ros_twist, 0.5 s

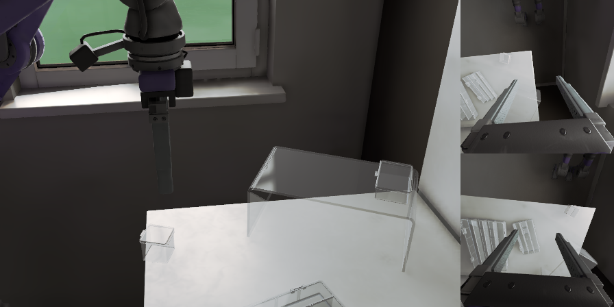R 445 -311 299, 0 0 -100, 0 100 0, 80. L 438 45 339, 0 0 -100, 0 100 0, 80. Camera 460 -867 625, 11 86 -49, 99 -13 -1

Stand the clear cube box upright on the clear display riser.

right_twist: {linear: {x: 0.000, y: 0.000, z: 0.000}, angular: {x: 0.00, y: 0.00, z: 0.00}}
right_gripper: {position: 0.080}
left_twist: {linear: {x: 0.030, y: -0.023, z: 0.028}, angular: {x: -0.02, y: -0.21, z: -0.08}}
left_gripper: {position: 0.080}
